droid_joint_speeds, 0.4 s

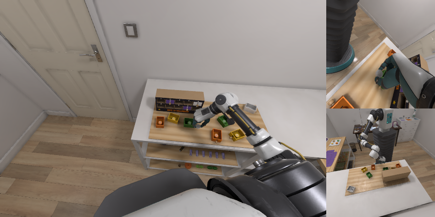R joints -2 47 104 81 -83 -66, 359 -339 103, -1 -1 -100, 24 97 -1, 11, tips 15 29 124, 16 66 125, 6 44 67, -10 41 60, -21 40 54. Torso joints 449. Base. Camera 64 -26 745, 59 -19 -78, -31 -95 0

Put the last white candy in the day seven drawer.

[0.00, 0.00, 0.00, -0.01, 0.00, 0.00, 1.00, 0.000, 0.000, 0.000, 0.000, 0.000, 0.000, 0.000, 0.000, 0.000, 0.000, 0.000, 0.000, 0.000, 0.000, 0.000, 0.000, -0.033, -0.074, 0.068]
